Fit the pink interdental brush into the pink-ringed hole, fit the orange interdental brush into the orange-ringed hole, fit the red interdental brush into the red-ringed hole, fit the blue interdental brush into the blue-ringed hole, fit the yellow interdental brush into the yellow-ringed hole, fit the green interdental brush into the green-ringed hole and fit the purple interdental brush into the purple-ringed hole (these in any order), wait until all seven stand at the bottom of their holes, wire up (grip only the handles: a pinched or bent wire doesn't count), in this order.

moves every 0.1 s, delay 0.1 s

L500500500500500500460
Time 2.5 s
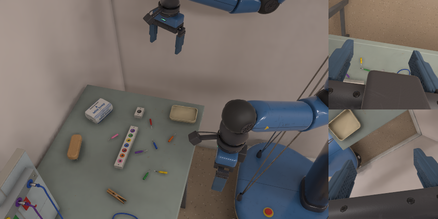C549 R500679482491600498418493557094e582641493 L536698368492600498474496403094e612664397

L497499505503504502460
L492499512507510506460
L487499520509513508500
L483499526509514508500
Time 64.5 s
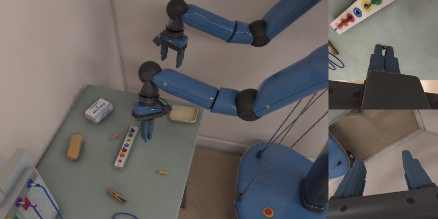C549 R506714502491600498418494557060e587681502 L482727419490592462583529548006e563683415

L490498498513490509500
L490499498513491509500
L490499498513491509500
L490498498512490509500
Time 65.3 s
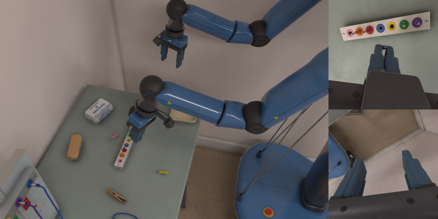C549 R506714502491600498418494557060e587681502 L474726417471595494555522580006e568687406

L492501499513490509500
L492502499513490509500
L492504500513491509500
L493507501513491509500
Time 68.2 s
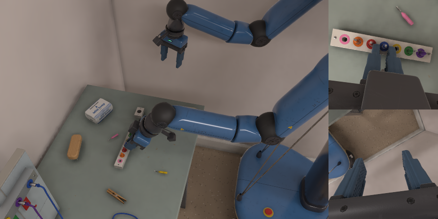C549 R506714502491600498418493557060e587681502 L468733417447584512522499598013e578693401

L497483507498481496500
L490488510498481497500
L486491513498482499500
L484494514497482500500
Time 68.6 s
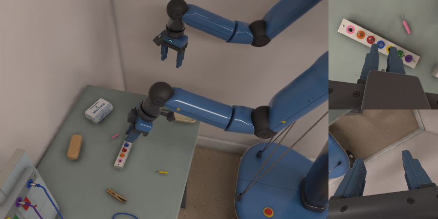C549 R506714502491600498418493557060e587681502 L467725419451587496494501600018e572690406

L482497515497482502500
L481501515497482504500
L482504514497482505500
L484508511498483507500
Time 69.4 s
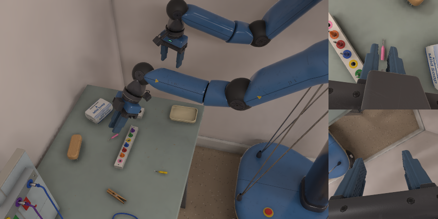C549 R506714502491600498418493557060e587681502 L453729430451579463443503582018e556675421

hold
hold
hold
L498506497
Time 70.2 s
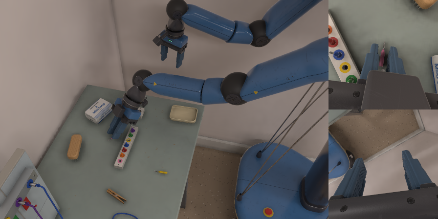C549 R506714502491600498418493557060e587681502 L451736428449575459437500578018e553672423

L500501500
hold
L500501500500500500489
hold
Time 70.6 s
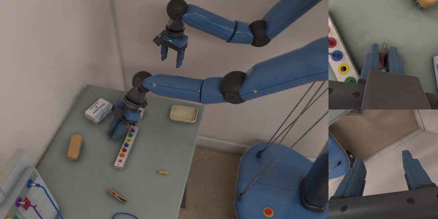C549 R506714502491600498418493557060e587681502 L451737428449575459437500578018e552672423

hold
hold
L500501500500500500497
hold
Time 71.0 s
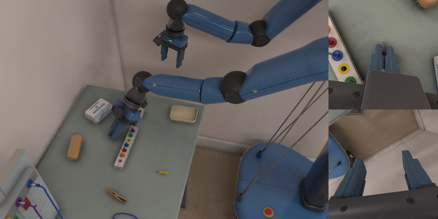C549 R506714502491600498418493557060e587681502 L451737428449575459437500578006e552672423

hold
R502499509 L501484500500500500507
R505497519 L504468500500499500500
R506496522 L512465501500492500500
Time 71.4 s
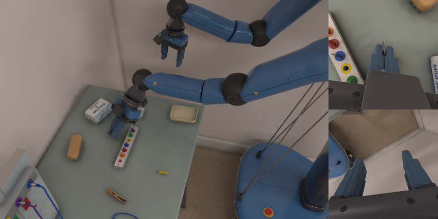C549 R506713504491600498418494557060e587682503 L451732428449575459437500578005e554673423

R506497520 L521470501500484500500
R504498513 L528476502500481500500
L532483502499481500500
L535491501499480499500
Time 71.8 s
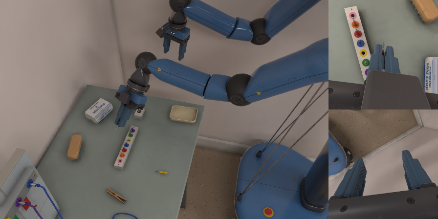C549 R508712512491600498418493557060e588682506 L461720429459575449421499562006e557675424

L536497501500480499500
L535505502500480500500
L534513502499481500500
L530520501499481499500
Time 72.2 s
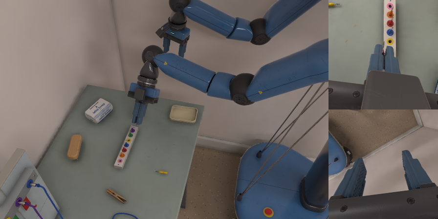C549 R508712511491600498418493557060e588682506 L476721430476575439407499536006e560677427

R500500500 L524525502500482499500
L514531502501489500500
L507533500
L503522500
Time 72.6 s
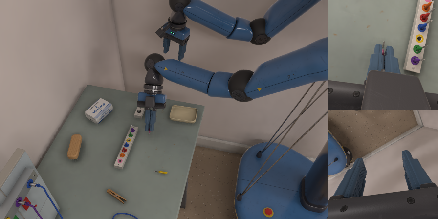C549 R508712511491600498418493557060e588682506 L485733430489575435401500516006e560676429

L501508500
L500501500
hold
hold
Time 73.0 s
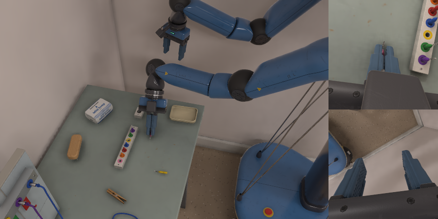C549 R508712511491600498418493557060e588682506 L486737430489576435401500517006e560676429

hold
hold
L500500500500500500515
L500500500500500500512
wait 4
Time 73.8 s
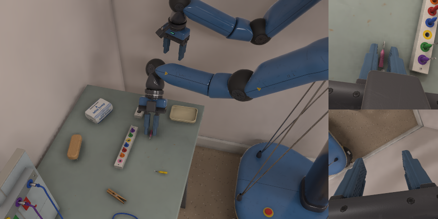C549 R508712511491600498418493557060e588682506 L486737430489575435401500517018e560676429

hold
hold
L500496500508500499500
L500493500515500497500
L500492499518500497500
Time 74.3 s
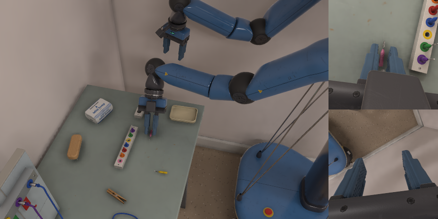C549 R508712511491600498418494557060e588682506 L486736430490581442401500517018e561677427

L500494499518500497500
L500496499518500497500
L500497500518500497500
L500498500518500497500
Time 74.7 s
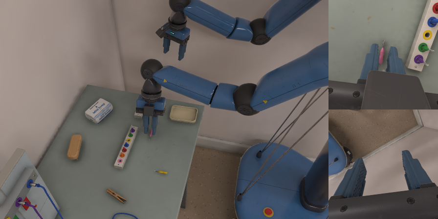C549 R508712511491600498418493557060e588682506 L486734430494594466401500517018e563681420

L500498500518500497500
L501499500518499497500
L501499500519499497500
L500499500519500497500
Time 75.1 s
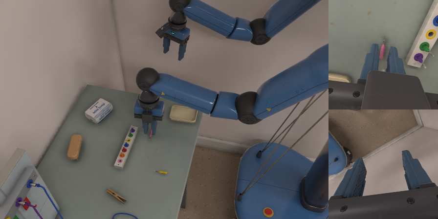C549 R508712511491600498418493557060e588682506 L486733430499600494401500516018e563683413

L500499499518500497500
L500499499518500497500
L500499500518500497500
L500499500518500497500
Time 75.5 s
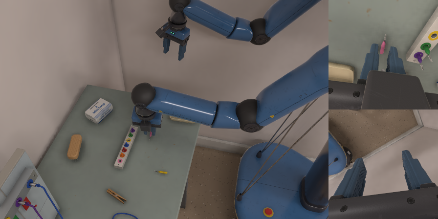C549 R508712511491600498418493557060e588682506 L486733430503598522401500516018e562684406

L500499500518500497500
L500499500518500497500
L500499499519500497500
L500499499519500497500
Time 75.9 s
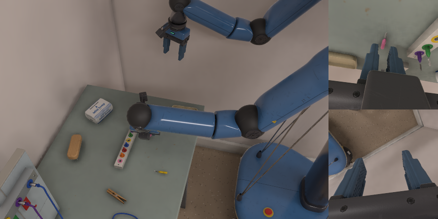C549 R508712511491600498418493557060e588682506 L486732430508588548401500516018e561684400

L500499500518500497500
L500499500518500497500
L501499500518500497500
L500499500518500497500
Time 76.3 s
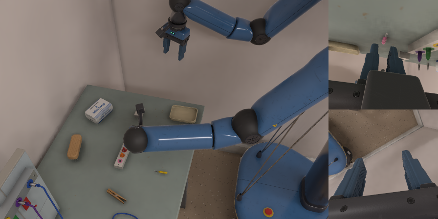C549 R508712511491600498418493557060e588682506 L486732430512570570401500516018e558682395

L500499500517500498500
L500499500510500499500
hold
hold
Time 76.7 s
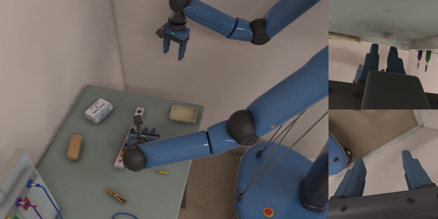C549 R508712511491600498418493557060e588682506 L485732430513555583401500516018e554678391

L501500500500500500500
hold
L500501500
L500505504
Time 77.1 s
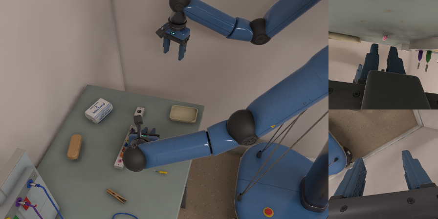C549 R508712511491600498418493557060e588682506 L486732430513554583401500516018e554678390

L501510507500499500500
L502511507
L502508504
L500504501
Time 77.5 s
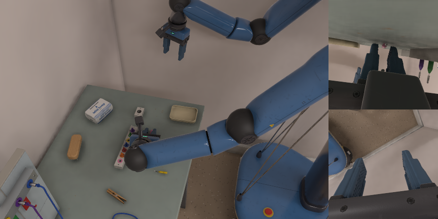C549 R508712511491600498418493557060e588682506 L486736433513554583401500515018e554678391

L500501500
L500501500500500500488
hold
hold
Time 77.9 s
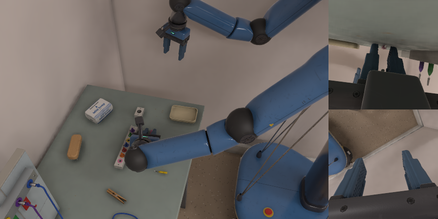C549 R508712511491600498418493557060e588682506 L486736433513554583401500515018e553677391

hold
hold
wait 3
L499492500496505505500
L499484499492509511500
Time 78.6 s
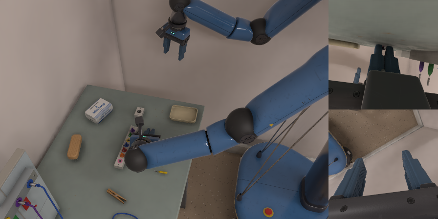C549 R508712511491600498418493557060e588682506 L486736433513554583401500516006e553677391

L498483497492511513500
L498487495492512512500
L496491493492511512500
L495494492492511513500
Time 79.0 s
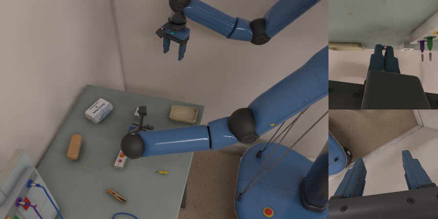C549 R508712511491600498418493557060e588682506 L485730431515566573406485532006e555679394

L494496491492511512500
L493497490492511512500
L493497489492511513500
L493497488492511512500
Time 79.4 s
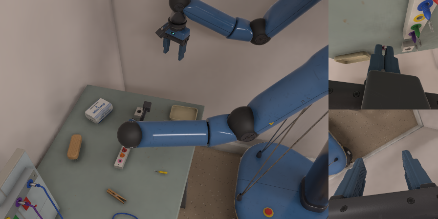C549 R508712511491600498418493557060e588682506 L482728427512577562417473549006e555679395

L493498487492511512500
L492498487491511513500
L492499487491511513500
L492498486492511512500
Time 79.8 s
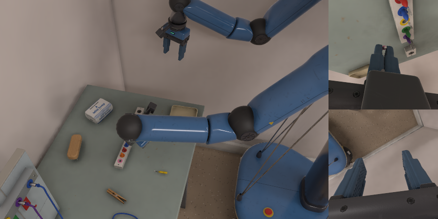C549 R508712511491600498418493557060e588682506 L479727422506586550433466566006e555679395

L491498486492511512500
L491498486492511512500
L491498486492511513500
L492498486492511513500
